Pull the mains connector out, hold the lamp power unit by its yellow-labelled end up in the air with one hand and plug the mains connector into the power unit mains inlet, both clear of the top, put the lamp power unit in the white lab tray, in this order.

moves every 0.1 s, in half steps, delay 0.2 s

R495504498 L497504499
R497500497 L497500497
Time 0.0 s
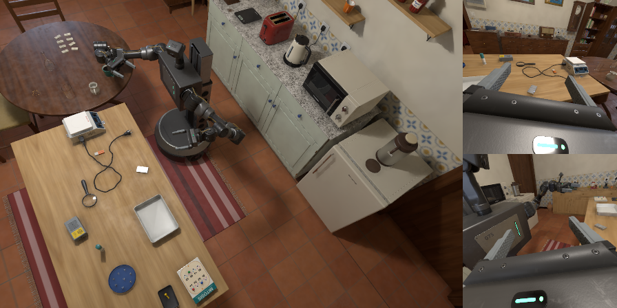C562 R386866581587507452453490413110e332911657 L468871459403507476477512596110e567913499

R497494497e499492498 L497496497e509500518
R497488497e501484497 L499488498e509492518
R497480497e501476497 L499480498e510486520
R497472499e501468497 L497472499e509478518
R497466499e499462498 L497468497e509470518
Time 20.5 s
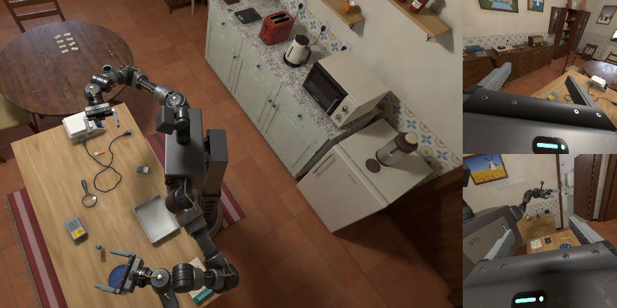C562 R395789419534497406406501466110e405824536 L420792276404514523525513596110e535823267

R458560516500536482500 L465564527495506489500e474492483
R458560518500536482500 L465564527495506489500e474490483
R460560518500536482500 L465564527495508489500e470484481
R460560518500536482500 L465562525497508488500e472488481
R460560518502536480500 L465564525495508487500
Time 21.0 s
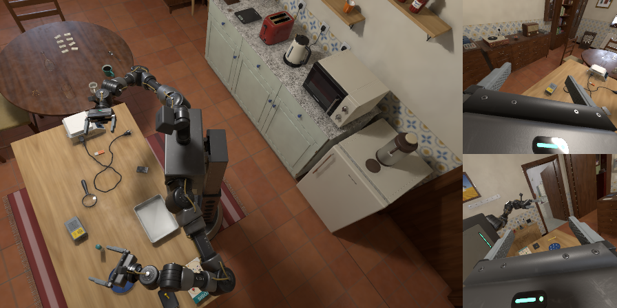C562 R384803424503492400401516496110e416832545 L411807283407524528532515594110e530822263

R460560520502536480500 L463564524495508489500
R460562520502536482500 L465564527495508489500
R462560520502536482500 L465562527495506489500
R462562520504536482500 L465562527495506487500
R462560520504536482500 L465562525495508487500
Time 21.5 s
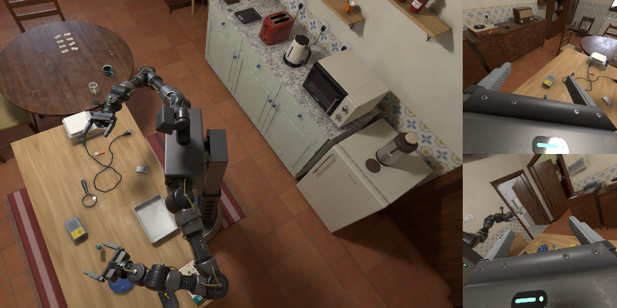C562 R374818428471495404409532526110e425838549 L402823289412534533540515590110e522818258

R460562522506536481500 L465562525495508489500e450482479
R462562522506536481500e504512498 L465564525495508489500e446486480
R464560522506534483500e501512494 L465562525495508489500
R464560522506536483500e499516490 L465560525495508489500
R464564522506536483500e495522485 L465566527495506489500
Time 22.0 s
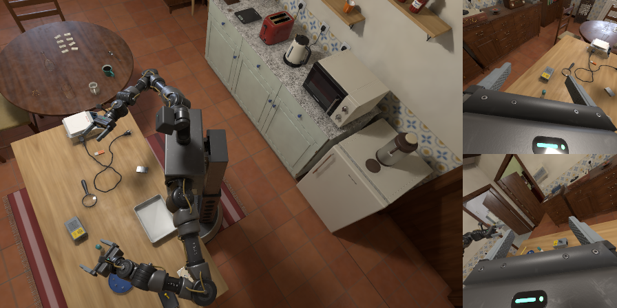C562 R365832434443506418427543554110e428843548 L393838295418544537548515587110e509813253

R465562523506536483500 L465562525495506489500
R465562525508536483500 L465562525495508489500
R465560525508536483500 L465562525497508490500
R467562525508536483500 L465562527495508489500
R467564525508536483500 L465562525495506487500
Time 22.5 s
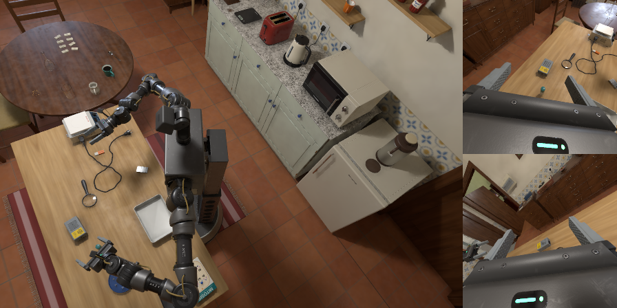C562 R356847440423520440454549575110e427850543 L384853302426553541555513583110e492808250

R469562525510536483500 L467562525495506487500
R469562525510536483500 L467562525495508489500
R469562525510536485500 L467562525495508489500
R469562525510536485500e483538450 L465562525495508489500
R471562523512536485500e460506458 L465560525495506489500e422494514
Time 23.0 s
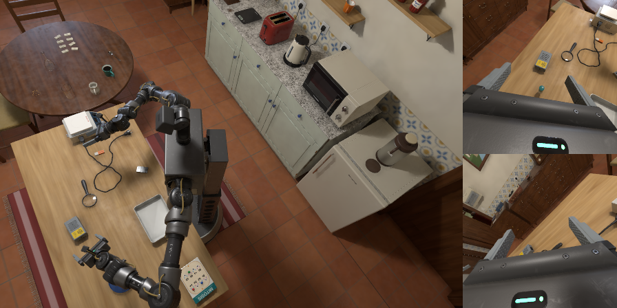C562 R347862446413536467487547587110e425860533 L376868308434562543561511578110e472805251

R473558523512534485500e429458471 L467558523495506489500e426494516
R475560524512534485500 L467556523495506489500
R473558527512536485500 L469562523495508489500
R473556527513536487500 L467560525495508489500
R479562524514536485500 L465560525495508489500
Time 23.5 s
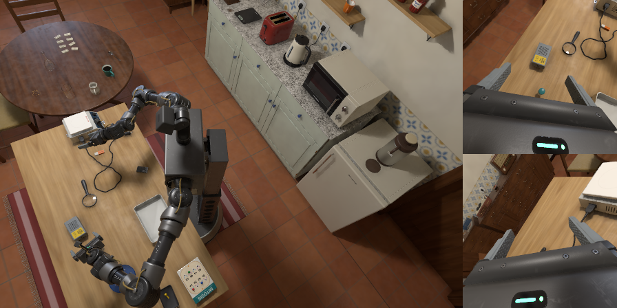C562 R340876453413549498520538590110e409852525 L367883314443569544567508574110e452806256

R477558526514536485500 L465560525495506489500
R477562526512536485500 L467562525495506489500
R477558526514536485500 L467562525495506489500
R477558526513534487500 L467560523495508489500e433514543
R477558524515534488500 L467562523495508489500e439518544
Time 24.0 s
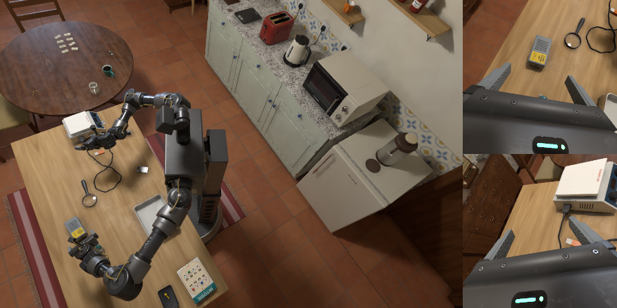C562 R334891459424558530551525582110e403856512 L359898321453576545572504569110e435811265

R475558526515536488500 L469560523497506492500e443522544
R477558524515536488500 L474564521497504494500
R477556526515534490500 L476560518496504496500
R479558526513530491500 L482558516
R477564528509524493500 L486548515498502498500
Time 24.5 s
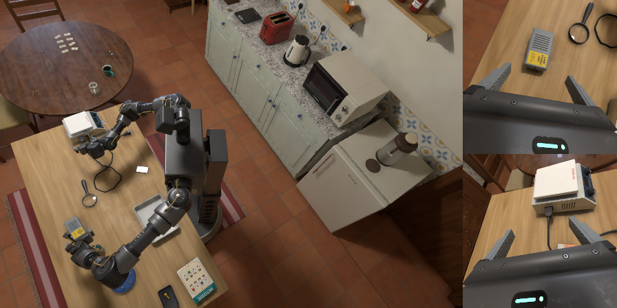C562 R328905466444559558576508565110e401862494 L351913326461581544576501565110e421818276

R479570528507516495500 L491540511
R483558524 L491530507
R490542517 L496524504
R493520507 L498512504
hold
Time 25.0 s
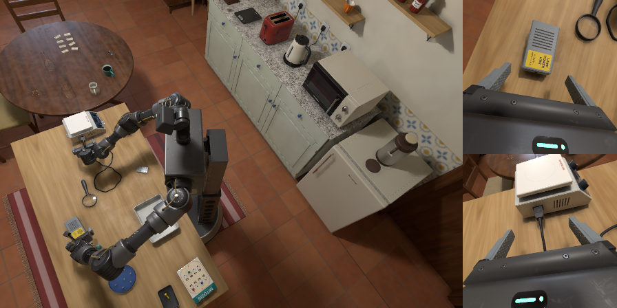C562 R323920473458557570585499552110e403867481 L348924329463582544577500564110e417825282

hold
hold
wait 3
R498504502 L500504500
hold
hold
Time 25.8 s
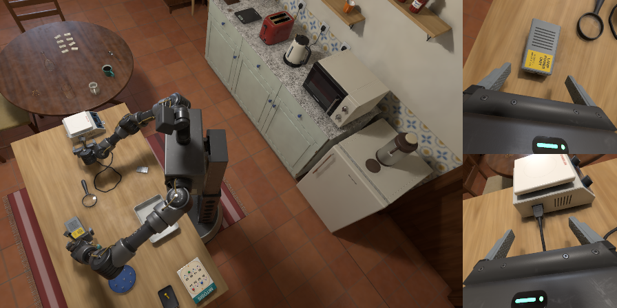C562 R323921473457557570585500553110e403867481 L348924330463582544577500564110e417825282

hold
R495508506500500500460 L498506502500500500492
R490514515500500500460 L493512505
R481524528500500500460 L489524511
R474532540500500500460e502500484 L482534516
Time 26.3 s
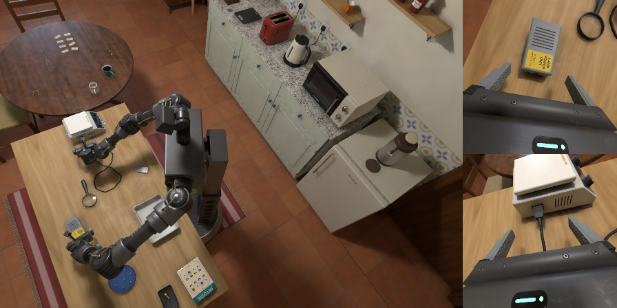C562 R322922475457557570585500553094e403867480 L348926330463582544577500564108e416826283

R472536541500500500468e500500478 L480540520500502498500
R474534538 L480538518
R476530534 L480540518
R479524528 L482536516
R486520521 L486530515
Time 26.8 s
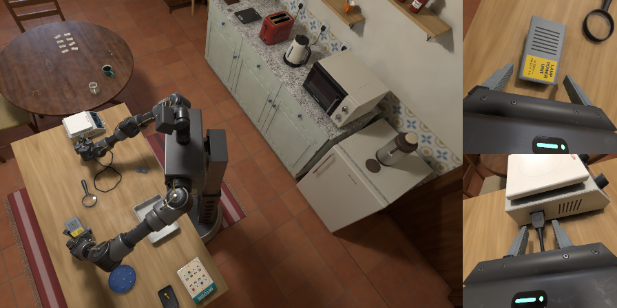C562 R316930484457557570585500552048e403867474 L343934334464582545577499563102e412834292

R491514513 L491518509
L496510504
hold
hold
R498504500 L500502500500502500500
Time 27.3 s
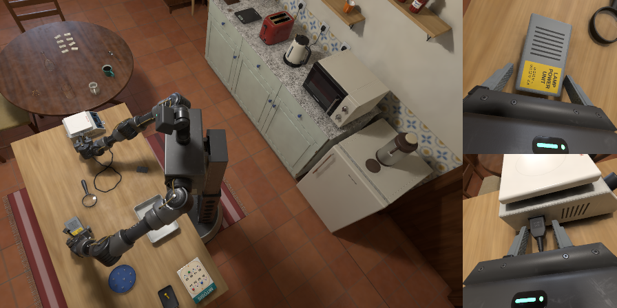C562 R314932487457557570585500553048e402866471 L341938336464582545577499563102e411838296

hold
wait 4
R496504500
hold
hold
hold
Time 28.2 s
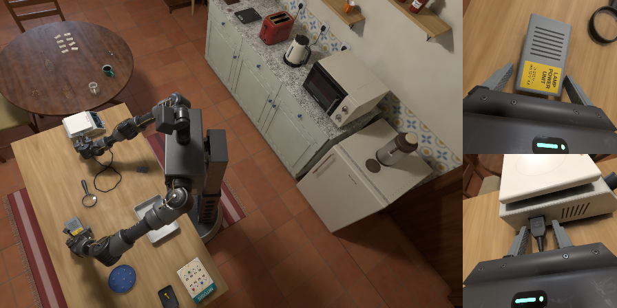C562 R313933487457557570585500553048e401865470 L341938336465582545578499563102e411838296

R498504500500500500460 L500502500500500500460
R498504500500500500460 L500502500500500500460
R498504498500500500460 L498502500500500500460
R498502498500500500460 L498502500500500500460
L500502500500500500460
L500502500500500500490
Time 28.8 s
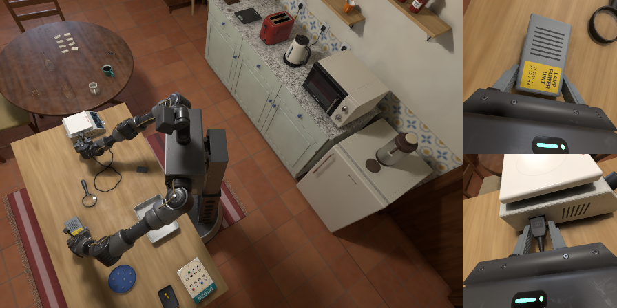C562 R313933487457557570585500553026e401865470 L341938336465582545578499563072e411838296

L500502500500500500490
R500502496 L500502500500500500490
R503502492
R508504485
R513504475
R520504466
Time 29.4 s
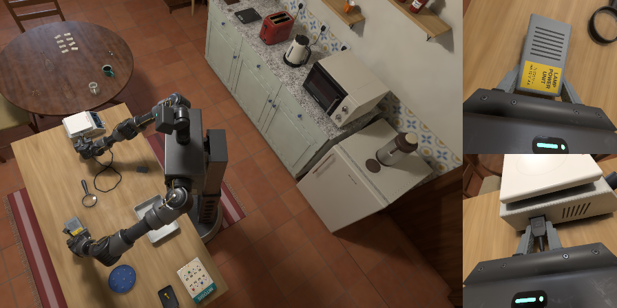C562 R313933487457557570585500553025e402866471 L341938336465582545578499563072e411838296

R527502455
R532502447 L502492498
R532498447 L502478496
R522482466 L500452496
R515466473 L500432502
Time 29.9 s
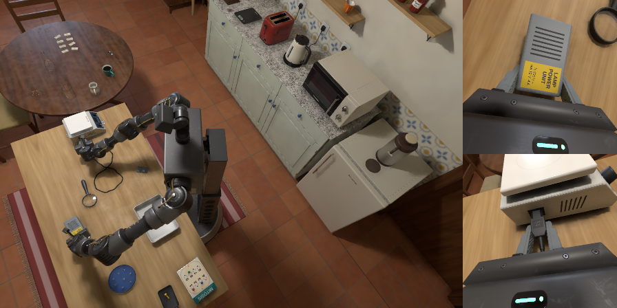C562 R318933480457557570585500553025e404868471 L341938336465582545578499563072e411836295

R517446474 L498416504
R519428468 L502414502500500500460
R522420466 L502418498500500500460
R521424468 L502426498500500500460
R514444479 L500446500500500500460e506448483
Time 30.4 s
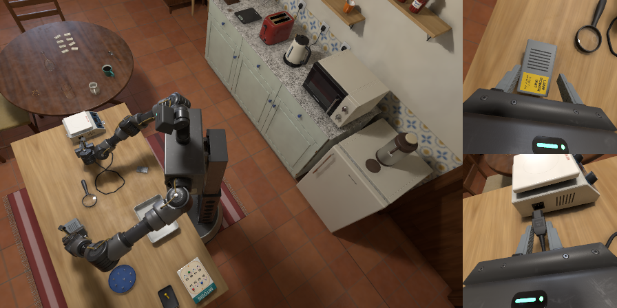C562 R322920472457558569585500553025e402866481 L341919336464582544578500563070e412821287

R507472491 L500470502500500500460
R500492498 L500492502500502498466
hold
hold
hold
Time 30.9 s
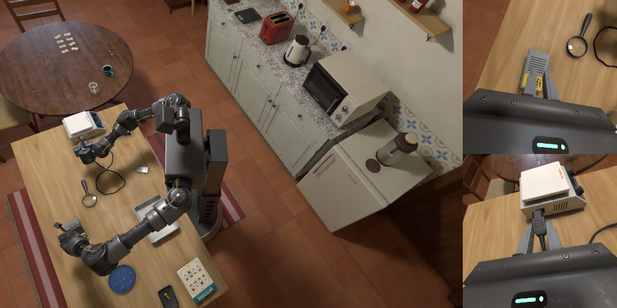C562 R325910469457557570585500553025e400863484 L341909336465582544578500563000e412815285

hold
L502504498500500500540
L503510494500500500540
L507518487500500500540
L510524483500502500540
